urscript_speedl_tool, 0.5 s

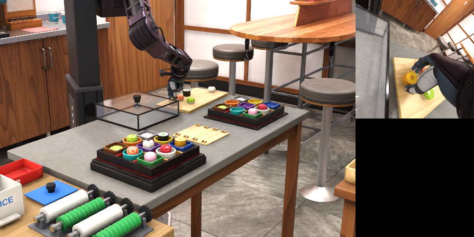R -22 563 1928, 0 100 0, -23 0 97, 42, tips 12 12 105, 20 66 105, 6 66 105, -8 34 56, -17 33 50. Base. Camera 607, 0 32 95, 100 1 0

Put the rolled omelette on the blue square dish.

speedl(in_tool([-0.002, -0.001, 0.004, 0.00, 0.00, 0.00]), a=5)
rq_move(147)
set_thumb([0.002, 0.013, 0.000])
set_index([0.000, -0.010, 0.000])
set_middle([0.000, -0.010, 0.000])
set_ring([0.000, 0.000, 0.000])
set_little([0.000, 0.000, 0.000])
set_base([0.000, 0.000, 0.000])
